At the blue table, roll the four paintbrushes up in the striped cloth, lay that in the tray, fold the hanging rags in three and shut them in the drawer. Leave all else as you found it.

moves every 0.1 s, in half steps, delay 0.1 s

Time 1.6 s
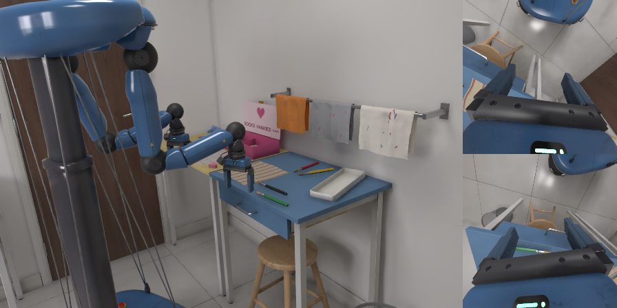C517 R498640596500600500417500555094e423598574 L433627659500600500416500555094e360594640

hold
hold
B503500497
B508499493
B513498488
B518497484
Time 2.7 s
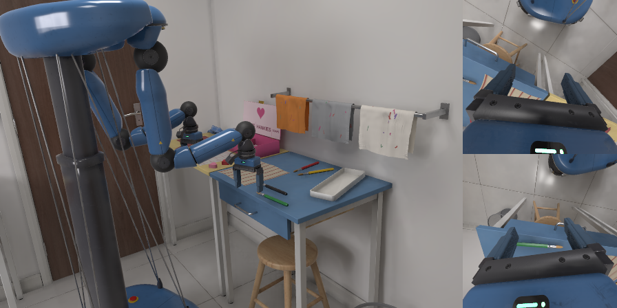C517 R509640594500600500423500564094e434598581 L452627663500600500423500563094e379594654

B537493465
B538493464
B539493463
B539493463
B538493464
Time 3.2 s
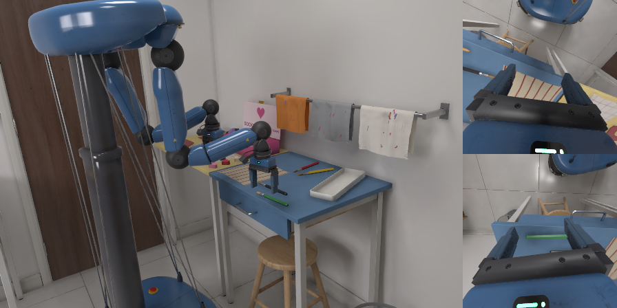C517 R524640589500600500433500574094e448598587 L477627666500600500432500574094e404594667

B537493465
B535493467
B532494469
B529495472
B526496476
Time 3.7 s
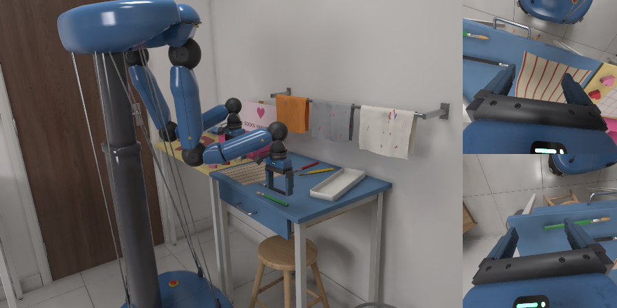C517 R537640583500600500442500581094e459598589 L499627665500600500441500581094e423594674

B522496480
B517497484
B512498488
B508499492
hold
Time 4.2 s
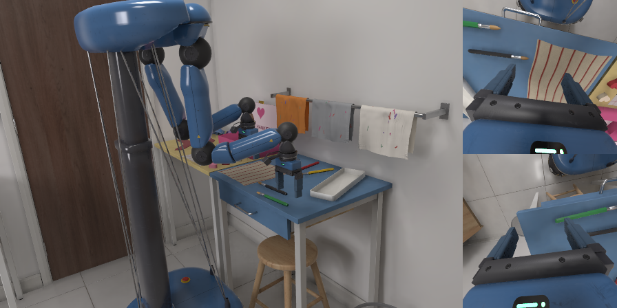C517 R544640579500600500448500586094e467598591 L513627664500600500448500585094e439594678

hold
hold
L511504484500516500495
L526510467500530500489
L530510462500534500500
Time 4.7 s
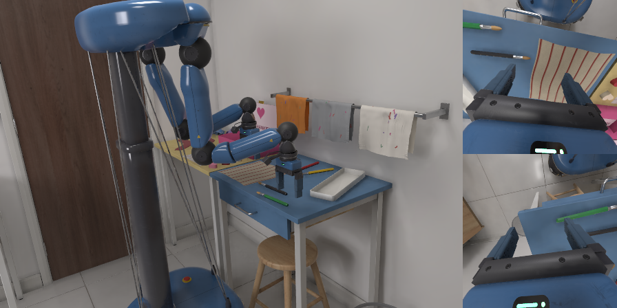C517 R544639579500600500449500586094e467598591 L514628662500600500452500588094e440594677

L530512465500534500484
L526512467500536500500
L525512468500536500494
L521514470499534498500
L521516470499534498495
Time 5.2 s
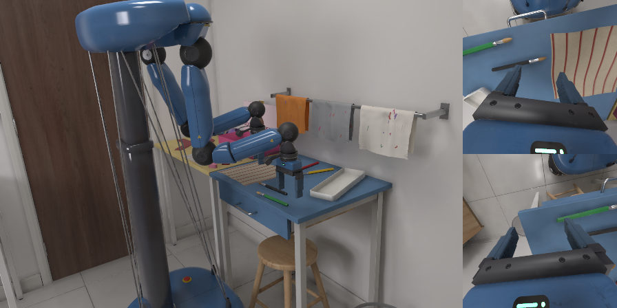C517 R544640579500600500449500586094e467598591 L523632652500600500488500599072e448590672

L521516473500534500500
L522516474500534500494
L520518476499534498500
L517518478499534498495
L513518480500534500500
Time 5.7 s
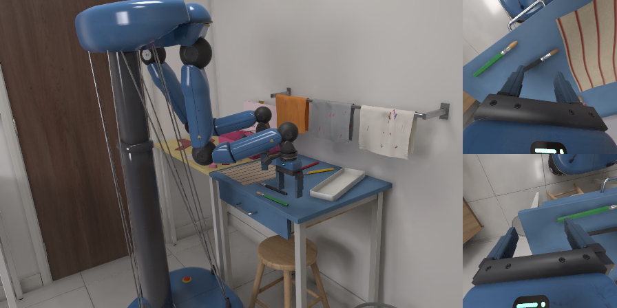C517 R544640579500600500449500586094e467598591 L529637644500600500521500598056e453587669

L514518481500534500495
L511518484500534500500
L510518486500534500494
L510520489499534498500
L508522490499534498500
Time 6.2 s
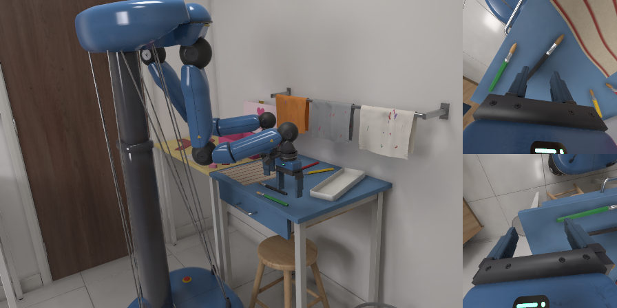C517 R544640579500600500449500586094e467598591 L532642640500600500552500585045e457584667

L505522492500528500500
L505522492500522500496
L503524493500520500500
L503526493500518500497
L503526493500518500500
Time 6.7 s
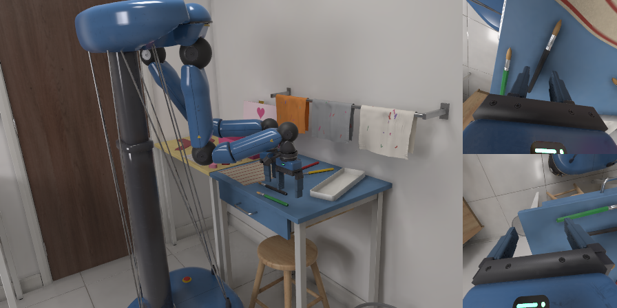C517 R544640579500600500449500586094e467598591 L534649638500600500572500570038e459583665

L502528496500520500500
L501528497499520498500
L501526497499518498500
L500516500500510500500
L500506500500502500497
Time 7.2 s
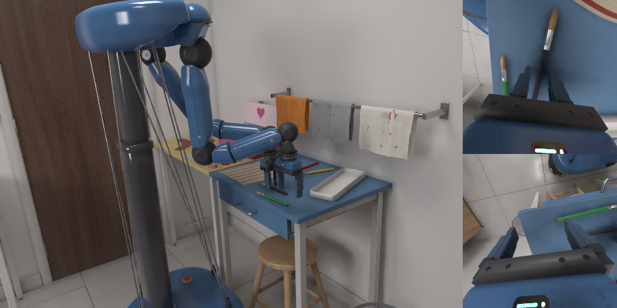C517 R544640579500600500449500586094e467598591 L534657637500600500583500556038e461581664

L500500500500500500497
L500498500500500500497
hold
L500500500500500500497
hold
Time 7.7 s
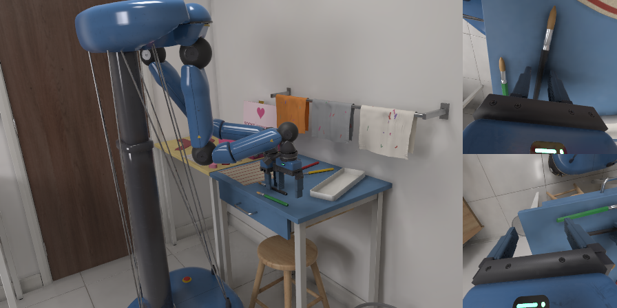C517 R544640579500600500449500586094e467598591 L534657637500600500583500556035e461581664

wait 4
L500504500
L500508500
L500508500
L500508500
L502510499
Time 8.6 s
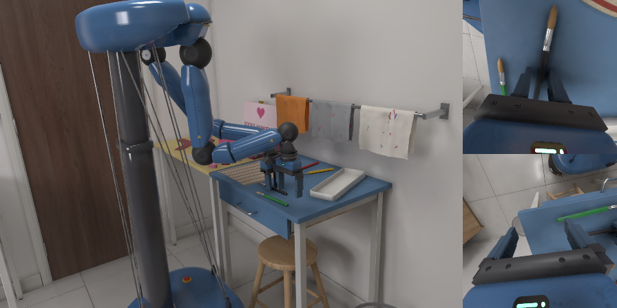C517 R544640579500600500449500586094e467598591 L534659637500600500583500556035e462581664

L503508501
L500508500
L500500500
hold
hold
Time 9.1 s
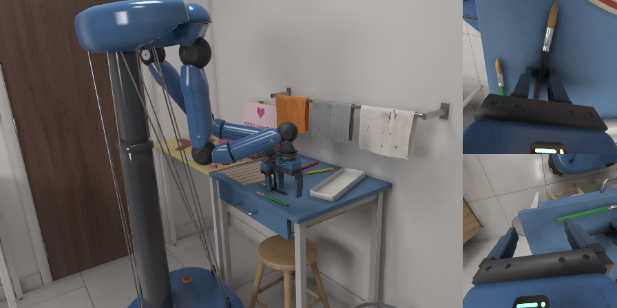C517 R544640579500600500449500586094e467598591 L535660637500600500583500556035e462580664

hold
hold
hold
L500498500
L498496501500498500496
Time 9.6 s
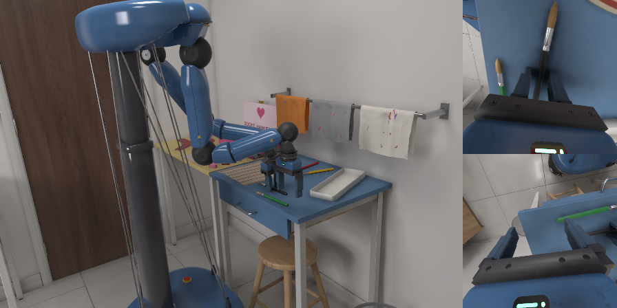C517 R544640579500600500449500586094e467598591 L535659637500600500583500556035e462580664

hold
L500500500500500500500
L500498500500500500496
L500498500
L500500500500500500496
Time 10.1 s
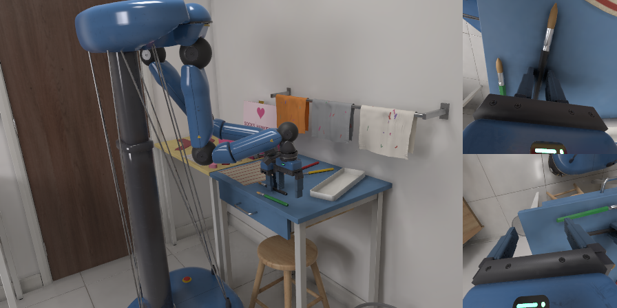C517 R544640579500600500449500586094e467598591 L534659637500600500582500557027e462581664

hold
L500500500500500500496
hold
L500500500500500500496
hold
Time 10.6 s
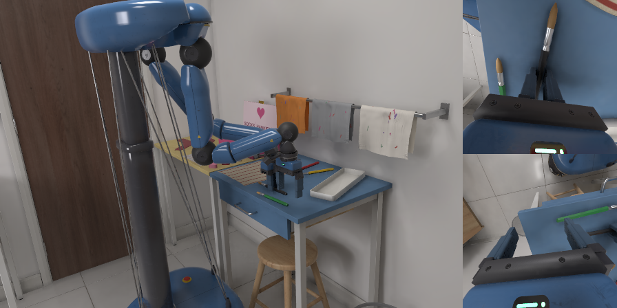C517 R544640579500600500449500586094e467598591 L535659637500600500582500557015e462580664

L500498500500500500496
hold
L498500501500500500497
hold
L500500500500500500497
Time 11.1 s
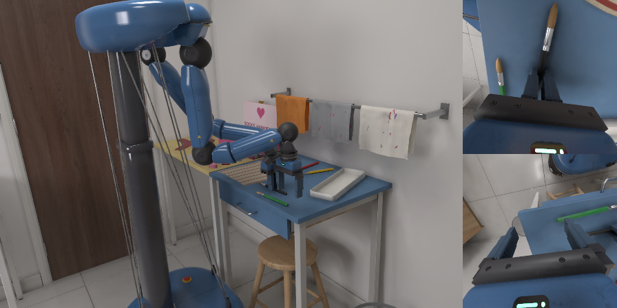C517 R544640579500600500449500586094e467598591 L534659637500600500582500557013e462580664

L500498500500500500497
L500498500500500500497
L500500500500500500497
L500500500500500500497
L500500500500500500497
L500498500500500500497
L498484501500500500497
L498472504500502500497
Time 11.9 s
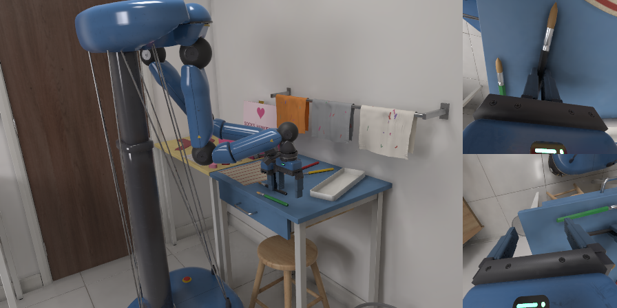C517 R544640579500600500449500586094e467598591 L534658637500600500582500557013e462581664

L495468508499502498497
L495472510500500500497
L494480513500500500497
L494484516500500500497
L486490526500502500497
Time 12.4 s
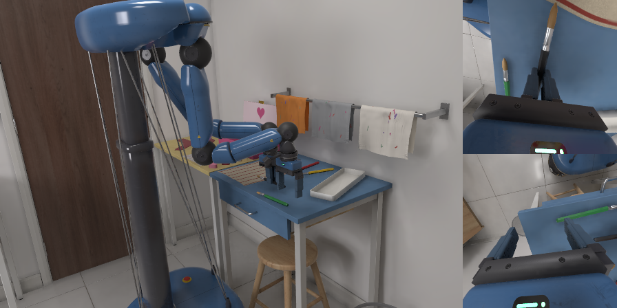C517 R544640579500600500449500586094e467598591 L533651640500600500583500556013e458584667

L481496538500502500497
L473498555500502500497
L465498572500502500497
L458500583500502500497
L453500591500502500497
